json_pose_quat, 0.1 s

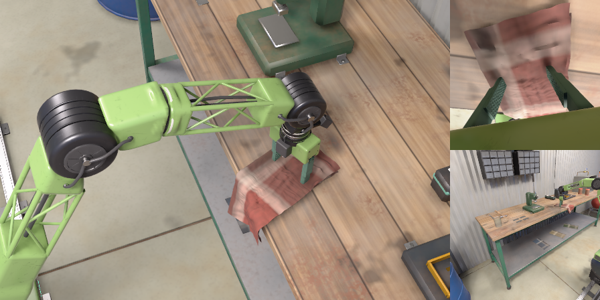R 849 17 894, 1 0 -100, 40 -92 0, 80. Base. Camera 388 -776 2168, 21 56 -80, 94 -35 0
{"arm": {"position": [0.849, 0.017, 0.894], "rotation": [0.001, -0.979, -0.202, -0.003], "gripper": 0.080}, "base": [0.000, 0.000, 0.000]}

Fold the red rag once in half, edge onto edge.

{"arm": {"position": [0.841, 0.011, 0.893], "rotation": [0.000, -0.994, -0.111, -0.003]}}
